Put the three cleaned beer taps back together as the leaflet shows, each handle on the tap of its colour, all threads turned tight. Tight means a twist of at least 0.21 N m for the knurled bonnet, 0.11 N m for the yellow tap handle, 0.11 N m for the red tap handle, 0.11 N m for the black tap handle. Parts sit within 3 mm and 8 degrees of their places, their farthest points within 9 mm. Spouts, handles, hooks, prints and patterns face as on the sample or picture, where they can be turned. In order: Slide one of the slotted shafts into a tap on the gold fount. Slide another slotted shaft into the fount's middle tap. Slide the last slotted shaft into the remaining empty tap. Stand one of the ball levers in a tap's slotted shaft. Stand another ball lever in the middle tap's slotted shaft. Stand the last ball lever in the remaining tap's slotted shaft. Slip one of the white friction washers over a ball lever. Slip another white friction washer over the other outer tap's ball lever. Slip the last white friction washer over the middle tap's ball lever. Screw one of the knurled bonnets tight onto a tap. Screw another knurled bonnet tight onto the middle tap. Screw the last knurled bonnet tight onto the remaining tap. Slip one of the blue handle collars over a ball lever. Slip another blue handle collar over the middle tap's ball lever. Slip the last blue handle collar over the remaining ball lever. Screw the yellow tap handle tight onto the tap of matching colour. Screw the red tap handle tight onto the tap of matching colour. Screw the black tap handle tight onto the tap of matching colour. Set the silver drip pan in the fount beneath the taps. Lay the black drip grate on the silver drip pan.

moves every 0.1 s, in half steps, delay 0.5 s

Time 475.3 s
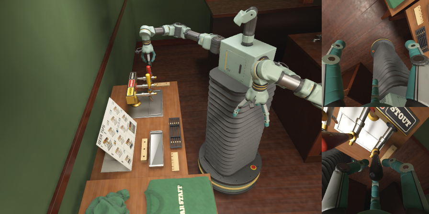C540 R456719644499600500479499598036t500474647i523513646m478513646e517674677 L591688450500600500400500503142t500582647i571459647m429459647e654655431

R504498500
Rt500505500i496498500m504498500
hold
Rt500505500i496498500m504498500
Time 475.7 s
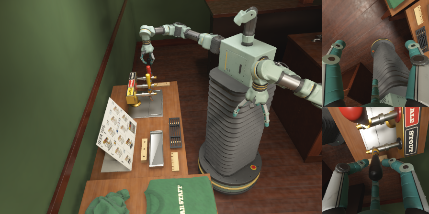C540 R456719644499600500425499566036t500474647i523513646m478513646e518674677 L591688450500600500400500503142t500582647i571459647m429459647e654655431

Rt500505500i496498500m504498500
Rt500505500i496498500m502499500
Rt500503498i496497498m504497498
Rt500507496i489494494m511493494
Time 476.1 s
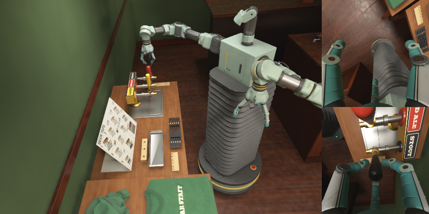C540 R456719644499600500420499560032t500476647i521512646m479512646e518673677 L591688450500600500400500503142t500582647i571459647m429459647e654655430

Rt500512494i484490491m517490491
R502496500500512500500
R502496500500542500500
R502496500500576500500m515492492
R504496500500608502500
R504496500500630502500
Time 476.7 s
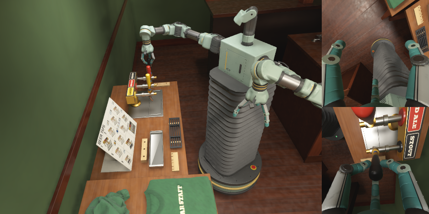C540 R456719644499600500420499560025t500480646i518510646m482510646e518673677 L591688450500600500400500503142t500582647i571459647m429459647e654655430

R504496500500640502500
R504496500500644502500
R502496500500646502500
R502496500500646502500i484493491m514491492
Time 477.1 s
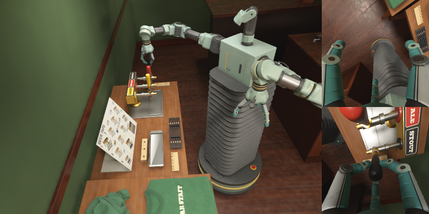C540 R456719644500600500433500574024t500481646i518510646m483510646e518673677 L591688450500600500400500503142t500582647i571459647m429459647e654655430

R502496500498646502500
R504496500498646502500
R504496500498646502500
R504496500500646502500
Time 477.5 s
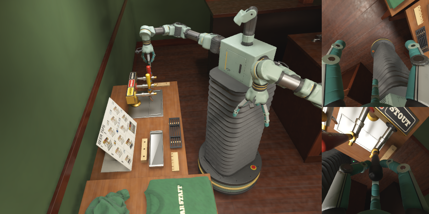C540 R456719644499600501500499600024t500481646i518510646m483510646e518674677 L591688450500600500400500503142t500582647i571459647m429459647e654655430

R504496500500646502500
R504496498500646502500
R504496498500646502500
R504496498500646502500
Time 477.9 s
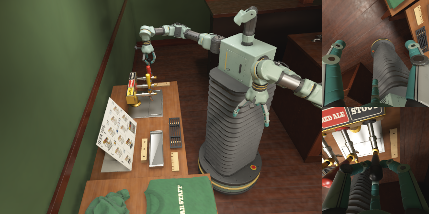C540 R456719644499600501573500569024t500481646i518510646m483510646e517675677 L591688450500600500400500503142t500582647i571459647m429459647e654655430

R502496500498648502500e494498494 Le498500500
R504496500498648502500
R502496500498646502500
R504496500500646502500
